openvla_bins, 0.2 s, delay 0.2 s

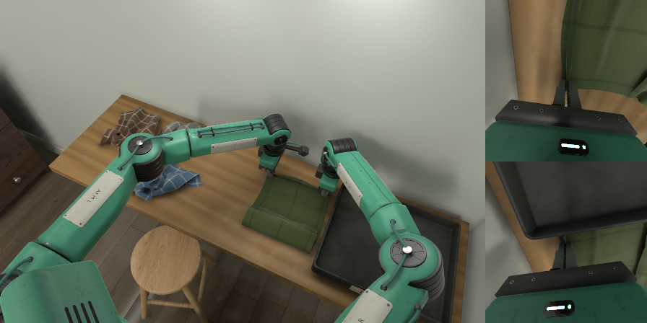R 266 97 1066, 1 59 80, -43 73 -53, 2. L 95 35 1111, 1 60 80, -44 72 -54, 6. Base. Camera 927, 0 -60 -80

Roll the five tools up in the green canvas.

126 122 113 129 129 128 0 126 122 113 131 129 128 8 128 128 128
